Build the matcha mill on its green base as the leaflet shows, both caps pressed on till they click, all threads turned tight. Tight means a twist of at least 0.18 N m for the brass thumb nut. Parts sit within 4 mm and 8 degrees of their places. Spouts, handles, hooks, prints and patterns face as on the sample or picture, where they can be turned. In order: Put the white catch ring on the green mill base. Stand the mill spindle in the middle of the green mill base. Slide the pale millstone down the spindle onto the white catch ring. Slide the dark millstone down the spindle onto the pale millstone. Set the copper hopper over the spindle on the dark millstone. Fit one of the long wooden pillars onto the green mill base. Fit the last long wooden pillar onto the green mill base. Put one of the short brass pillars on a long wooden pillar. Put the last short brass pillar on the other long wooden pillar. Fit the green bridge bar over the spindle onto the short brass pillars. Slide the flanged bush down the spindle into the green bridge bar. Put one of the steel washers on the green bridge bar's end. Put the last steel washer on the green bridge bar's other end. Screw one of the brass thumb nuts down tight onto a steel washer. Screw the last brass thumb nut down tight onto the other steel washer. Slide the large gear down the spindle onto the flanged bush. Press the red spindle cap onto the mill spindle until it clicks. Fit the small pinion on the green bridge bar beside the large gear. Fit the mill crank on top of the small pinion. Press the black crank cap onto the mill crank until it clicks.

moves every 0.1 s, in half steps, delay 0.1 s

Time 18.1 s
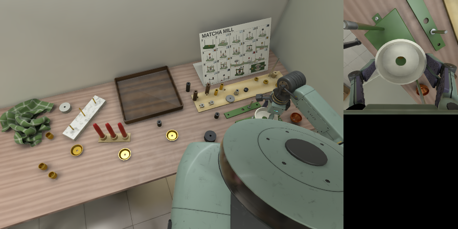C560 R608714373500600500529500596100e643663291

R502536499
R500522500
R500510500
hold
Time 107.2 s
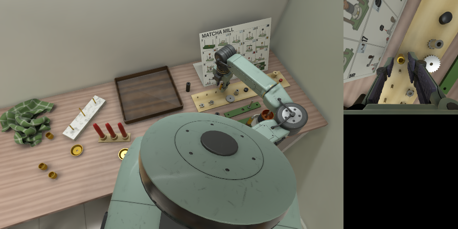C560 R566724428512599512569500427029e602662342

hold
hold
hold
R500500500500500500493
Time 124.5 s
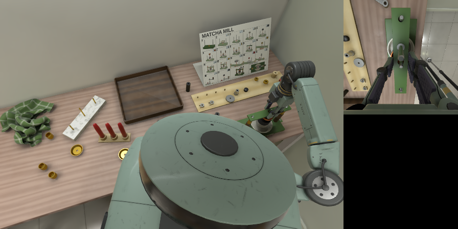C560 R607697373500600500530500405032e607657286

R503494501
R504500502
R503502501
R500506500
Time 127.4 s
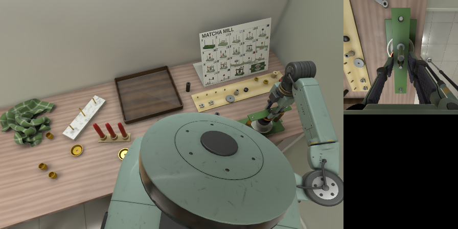C560 R608698373500600500530500405032e607657285

hold
R500500500
R500504500
R500506500
R500506500
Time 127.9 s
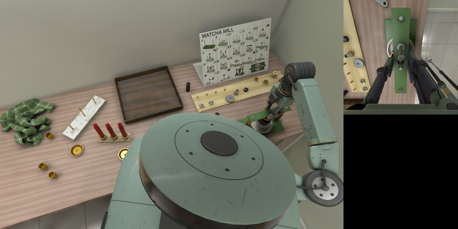C560 R608699373500600500530500405032e607658285

R500504500
hold
hold
R500502500498500501510
R500502500498500501508
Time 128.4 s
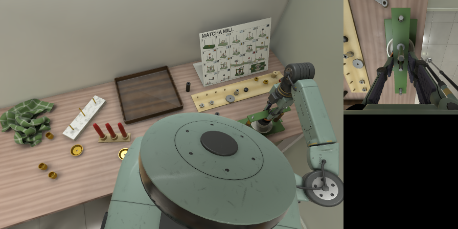C560 R608699373500600500530500405032e607658285

hold
hold
hold
hold
R500478500
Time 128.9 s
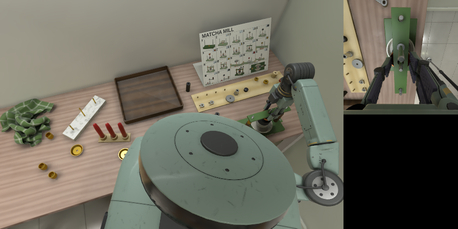C560 R608699373500600500530500405040e607658286

R500452500
R500422504
R501406513500502500500e491464528
R504418544502504499500e501478562
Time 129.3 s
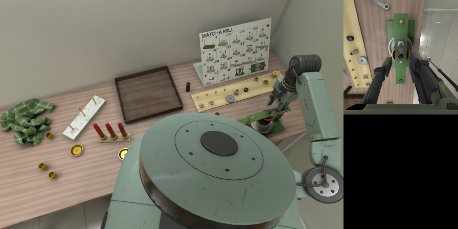C560 R608688374500600500530500405040e606654287

R508446574500506500500e507494588
R510496594500510500500e505498594
R510532598500510500500e500498585
R511554595502510499500e499506579
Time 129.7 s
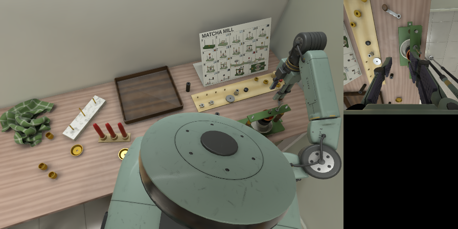C560 R610680389499600500525500403040e606651302

R511564593501510497500
R511570593502510499500
R511568593502508499500
R511570593502508499500
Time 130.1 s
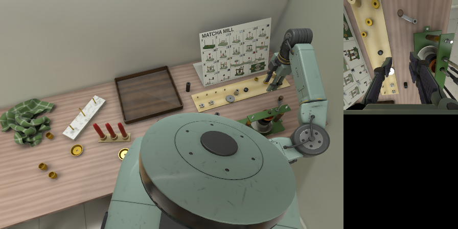C560 R612693408499600500518500402040e606654319

R510568594501510497500
R509568592501510497500
R510568594502508499500
R510570591502508499500
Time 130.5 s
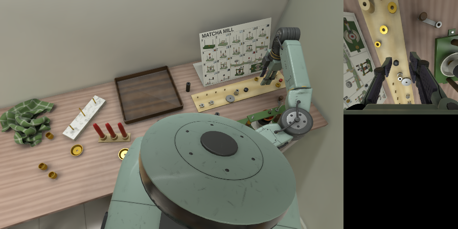C560 R615706427499600499512499401040e604660337

R510566586503510498500
R507554569502508496500
R505538550
R504520528501502497500
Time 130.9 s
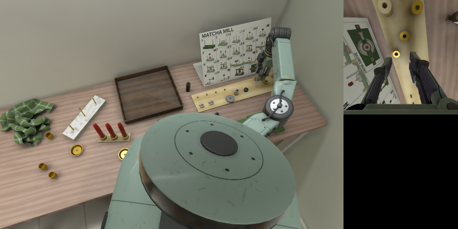C560 R617718442499600500506500400040e597668354

hold
hold
hold
R502516499
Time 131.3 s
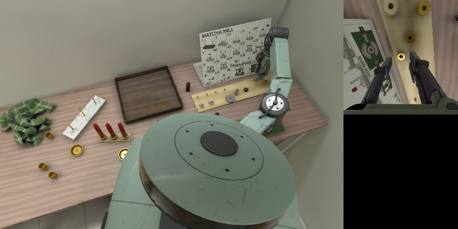C560 R617720445500600500506500400040e595670358

R502532499
R502538499
R500528500501500502500
R500516500
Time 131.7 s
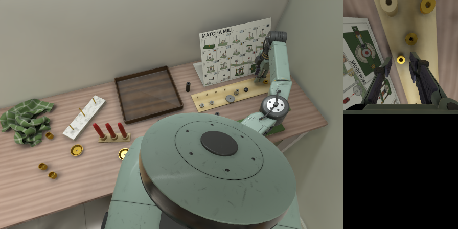C560 R617725445500600500506500400040e596672357

hold
hold
R500500500500500500469
hold
hold
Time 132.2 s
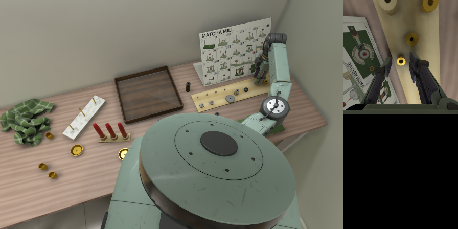C560 R617727445500600501506501400039e596673357

hold
hold
hold
hold
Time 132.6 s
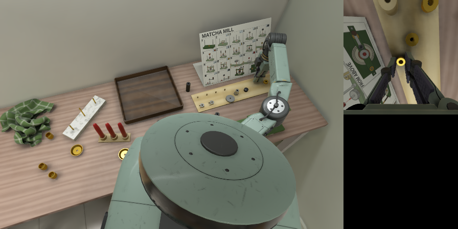C560 R617727445500600501506501400019e596673357

hold
hold
hold
R500478500
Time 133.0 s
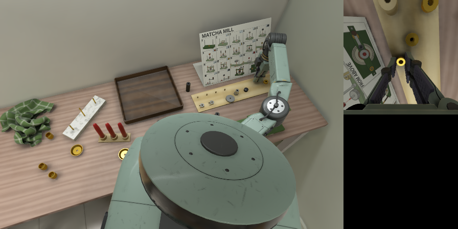C560 R617727445500600501506501400018e596673357

R499456494
R488440467500498500500
R477442435499496498500
R468444415500494500500
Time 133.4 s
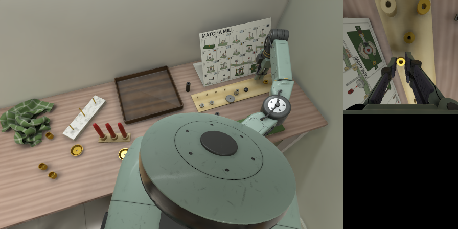C560 R616720442500600501506501400018e597669354

R465446407498492501500
R464450405499492503500
R464452405498494501500e526474412
R463450403498494501500
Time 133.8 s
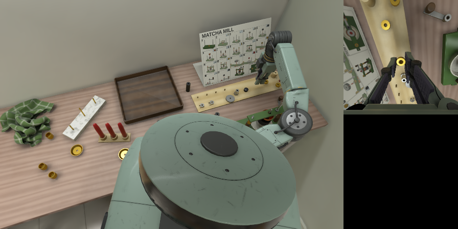C560 R609708424501600501511501401018e605661334

R464450405497494502500
R468452403498492504500
R476450401497492502500
R487450401498494501500
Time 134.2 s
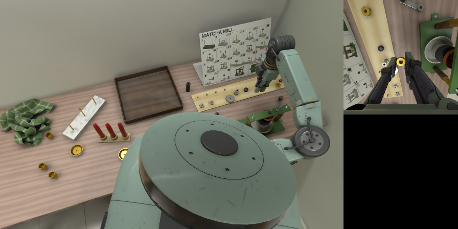C560 R602698405501600501515501401018e608655316

R498450400498494501500
R511452402499492503500
R518454407
R520462426498494501500
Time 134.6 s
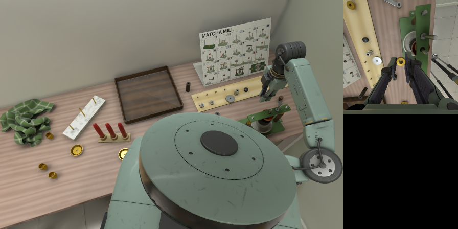C560 R601688384501600501520501402018e607652297

R519474448
R511488475
hold
hold
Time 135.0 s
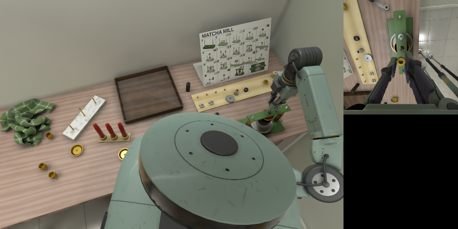C560 R604682373501600501522501403018e605651287

hold
R513510502498500501500
R525520504
R526528506
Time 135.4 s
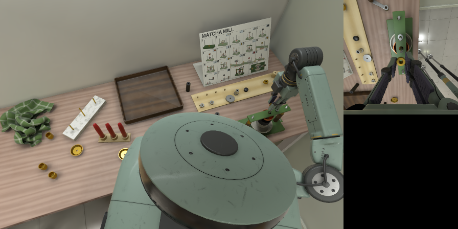C560 R605683373501600500523500403018e605651288

R516528504
R508524502e507520501
R502518499500500500500
hold
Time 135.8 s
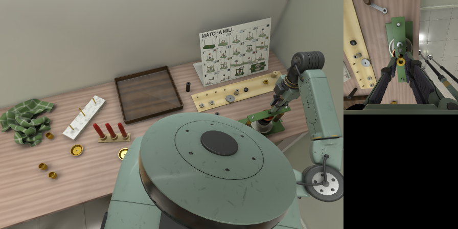C560 R609688374500600500523500403018e607655288

R500508500
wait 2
R500502500
R502496499
R503494501
R503494501
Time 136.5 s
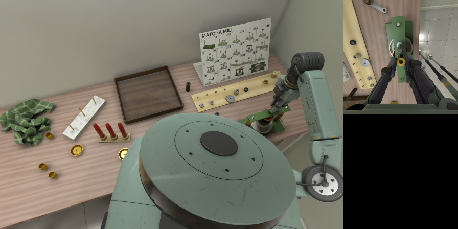C560 R609688374500600500523500403018e607655288

R503498501
R501504502
R500510500
R500512500
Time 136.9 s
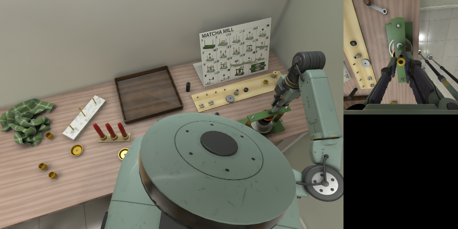C560 R610688374500600500523500403018e607655289

R500510500
R500510500
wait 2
R500502500
R500496500
R498494501
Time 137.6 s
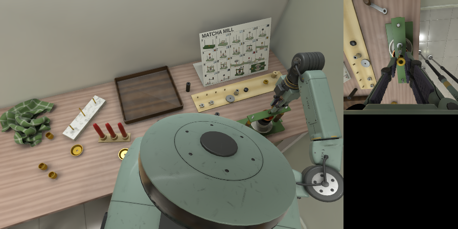C560 R609688374500600500523500403018e607655288

R497494502
hold
R498504501
R500510500
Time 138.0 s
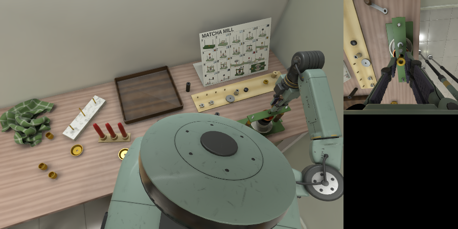C560 R609687374500600500523500403018e607655289

R500514500
hold
R500510500
hold
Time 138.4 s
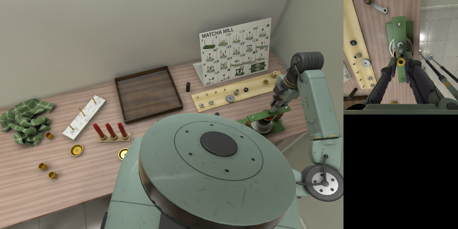C560 R609688374500600500523500403018e607655289

hold
R502502499
R502496499
R502494496
R501494495
R502498496
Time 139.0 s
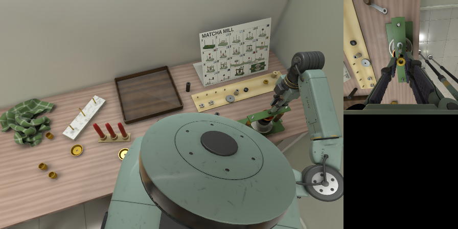C560 R609688374500600500523500403018e607655288

R502504499
R500510500
R500514500
R500510500
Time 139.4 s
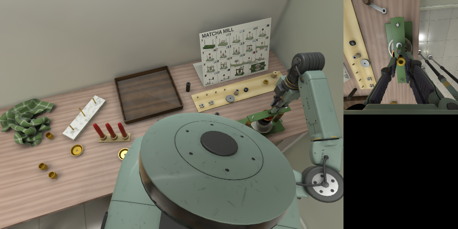C560 R609688373500600500523500403018e607655288

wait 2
R500502500
R500496500
R498494501
R495494503
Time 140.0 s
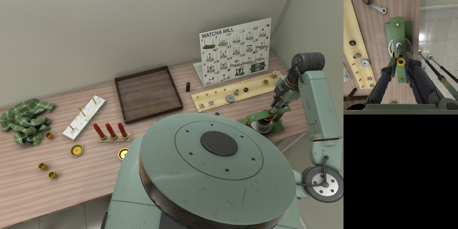C560 R609688373500600500523500403018e607655288

R496498505
R498504504
R500510500
R500514500
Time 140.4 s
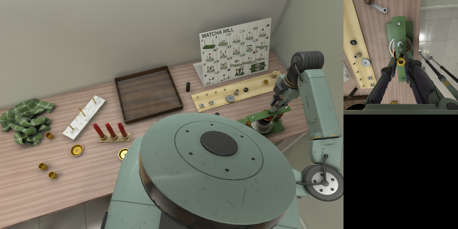C560 R609688374500600500523500403018e607655289

hold
R500510500
hold
R502510499
hold
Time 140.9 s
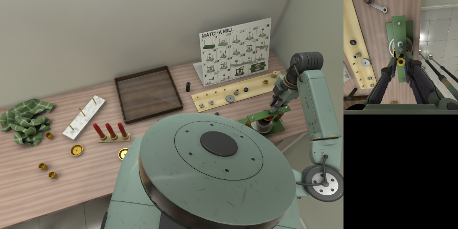C560 R609688374500600500523500403018e607655288

R503502501
R502494499
hold
R501494495
R502500496
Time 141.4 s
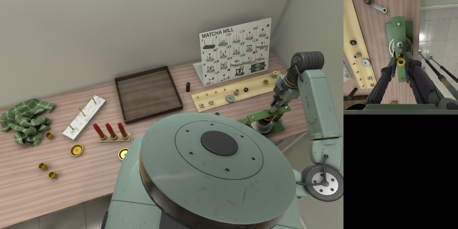C560 R609688374500600500523500403018e606655288

R502504499
R500510500
R498512501
R500510500
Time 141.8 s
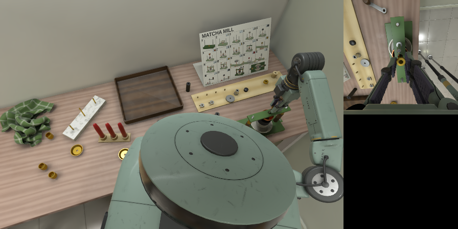C560 R609688373500600500523500403018e607655288

hold
hold
R500502500
R500494500
R504494502
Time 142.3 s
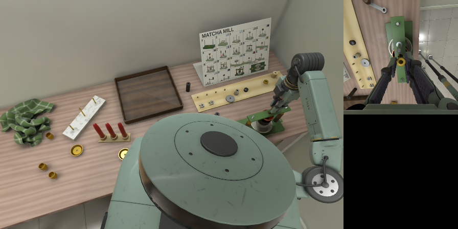C560 R609688373500600500523500403018e607655288

R507494505
R506500503
R503504501
R500510500
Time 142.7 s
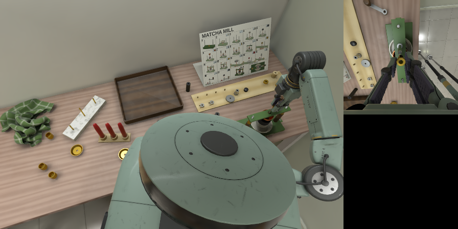C560 R610688374500600500523500403018e606655289

R500512500
R500510500
hold
hold
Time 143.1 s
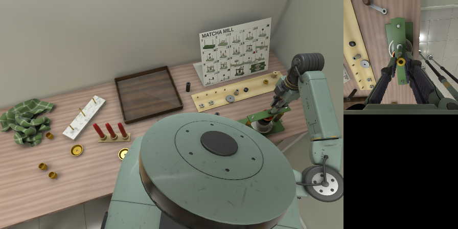C560 R610690374500600500523500403018e607656288

hold
R495508499
R489518497
R489524497
R490532499
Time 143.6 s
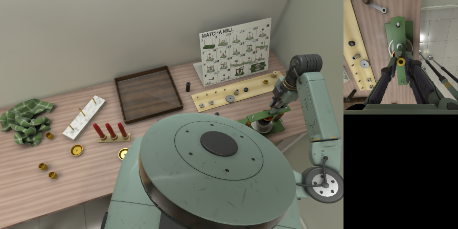C560 R609690374501600500522500403018e607656288

hold
hold
hold
R488522500
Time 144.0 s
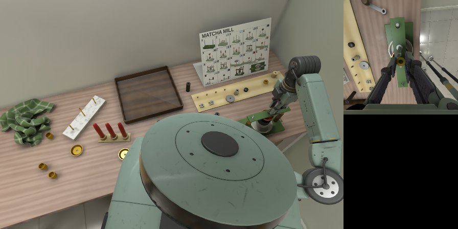C560 R610692374502600501522500402019e607656287

hold
R485504497
R478502498
R473504497
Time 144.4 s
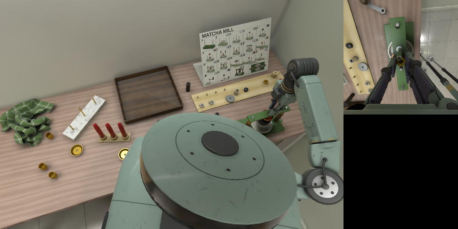C560 R610694374502600500522500402019e607657287

R471506498
R471508498
R473516497
R473522497
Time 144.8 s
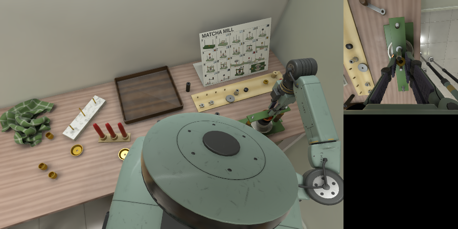C560 R610695374503600500521500402019e607657286

R471526498
R471530498
R471532498
hold
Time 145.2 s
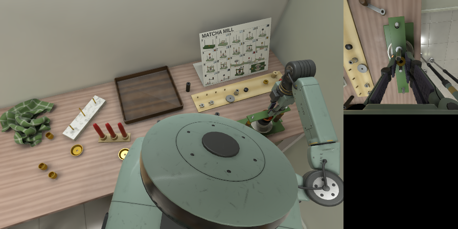C560 R609696374504600501521500402019e607658286

hold
R472532500
R472534500
R472538500
hold
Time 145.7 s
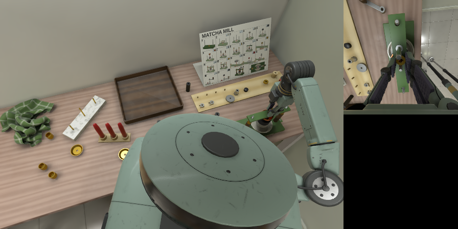C560 R609697373503600501521500402020e607659286

R482530501
hold
hold
R499502503500500500500
hold
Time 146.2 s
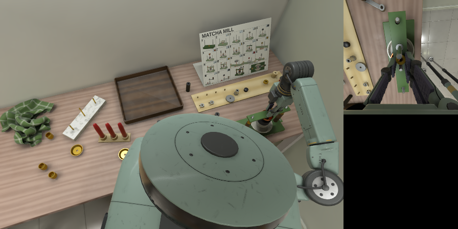C560 R608697373503600500522499403019e607659286

hold
hold
hold
hold
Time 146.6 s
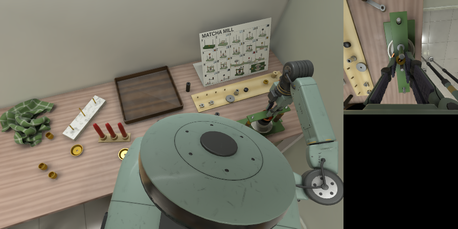C560 R608697374503600500522500402019e607658286

R500500500
hold
hold
hold
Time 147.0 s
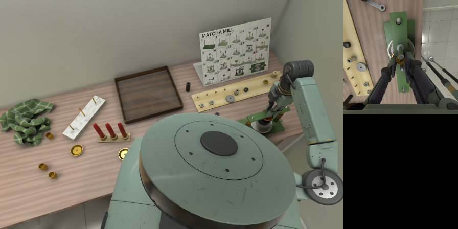C560 R608697374503600500522499402019e607658286

R500500500500500500510
hold
hold
hold
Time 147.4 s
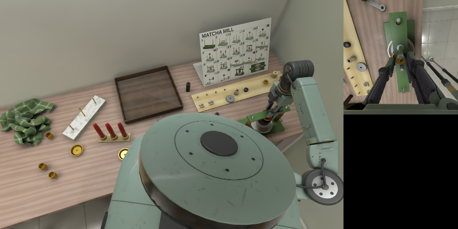C560 R608697374503600500522499402029e607658286

hold
hold
R496510500499500503500
R492518502499498505500
R495518503499498505500
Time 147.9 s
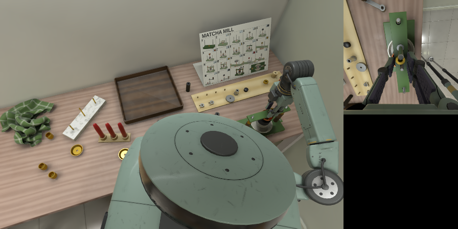C560 R608697374502600500522499402029e607658286

R498514504
hold
R498512504501500502490
R498512504501500502490
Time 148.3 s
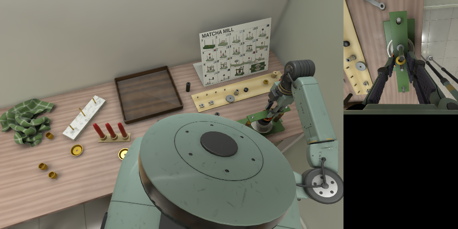C560 R608697374501600499523499403029e608659287

R498512504501500502490
R498514504501500502490
R497514499501500502489
R499512498
